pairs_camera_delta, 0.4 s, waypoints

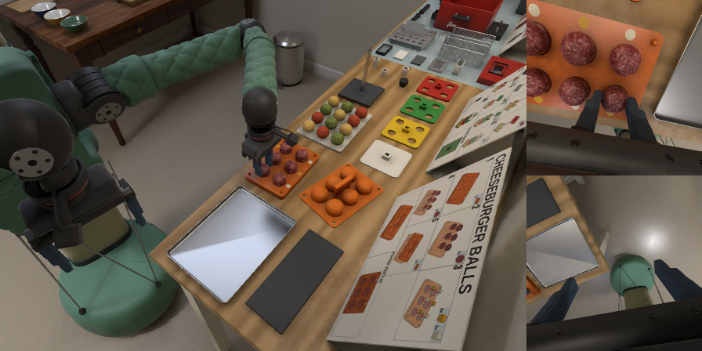R -248 99 512, 4 66 75, -76 51 -41, 110. L 1 -24 927, 4 66 75, -62 61 -50, 35. Base. Camera 1579, -4 -66 -75

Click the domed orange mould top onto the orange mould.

R: position x=+0 y=+0 z=+0 rotation rx=+0.0 ry=+0.1 rz=-0.1 | L: position x=+0 y=-5 z=-6 rotation rx=+0.1 ry=-0.4 rz=-0.3 grip=+10 | base forward=+0 left=+0 turn_left=+0.0
